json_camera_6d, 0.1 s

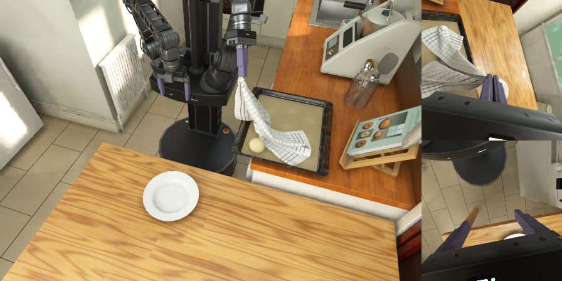R -157 -201 1255, 0 65 76, 96 22 -18, 105. L 115 -239 1017, 5 98 20, -69 18 -70, 2. Camera 1112, 0 -64 -77
{"right": {"position": [-0.157, -0.201, 1.255], "rotation": [0.282, -0.728, 0.625, 0.959, 0.216, -0.182], "gripper": 0.105}, "left": {"position": [0.115, -0.239, 1.017], "rotation": [0.722, 0.100, -0.685, -0.690, 0.177, -0.702], "gripper": 0.002}}

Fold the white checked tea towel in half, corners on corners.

{"right": {"position": [-0.140, -0.198, 1.258], "rotation": [0.172, -0.708, 0.685, 0.985, 0.122, -0.121], "gripper": 0.097}, "left": {"position": [0.133, -0.228, 1.017], "rotation": [0.718, 0.100, -0.688, -0.692, 0.202, -0.693], "gripper": 0.004}}
